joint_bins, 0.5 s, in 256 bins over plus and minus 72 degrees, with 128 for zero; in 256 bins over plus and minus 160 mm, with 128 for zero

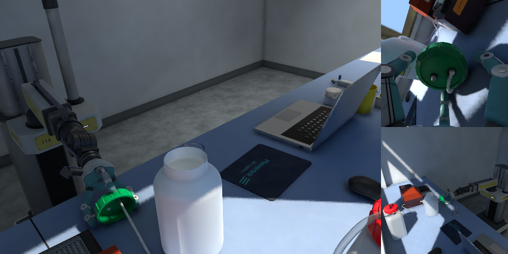R joints 5 54 28 -16 -15 -163, 806 -82 48, 96 -15 -24, -24 4 -97, 115, tips 0 -66 147, 56 33 147, -56 33 147. Torso joints 528. Camera 1446 -327 593, -69 55 -47, 65 76 -7

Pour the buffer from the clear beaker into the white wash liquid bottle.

128 120 120 127 128 129 208 128 128 128 128 128 128 128 128 128 128
